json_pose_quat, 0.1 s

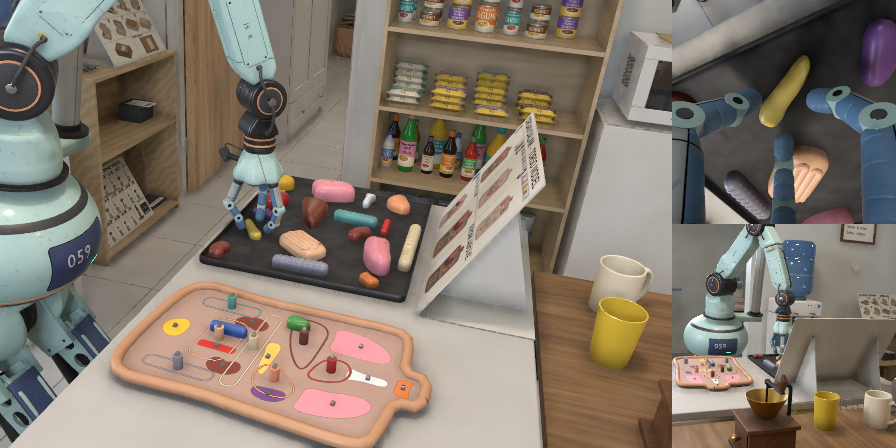R 304 208 33, -1 0 -100, 79 61 -1, 42, tips 0 -29 146, 25 15 147, -25 14 146. Base. Camera 685 -869 582, -18 88 -43, 97 24 8
{"arm": {"position": [0.304, 0.208, 0.033], "rotation": [0.004, -0.441, -0.897, 0.001], "gripper": 0.042, "thumb": [0.000, -0.029, 0.146], "index": [0.025, 0.015, 0.147], "middle": [-0.025, 0.014, 0.146]}, "base": [0.000, 0.000, 0.000]}

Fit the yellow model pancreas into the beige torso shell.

{"arm": {"position": [0.304, 0.208, 0.022], "rotation": [0.003, -0.442, -0.897, 0.000], "thumb": [0.000, -0.029, 0.147], "index": [0.026, 0.015, 0.146]}}
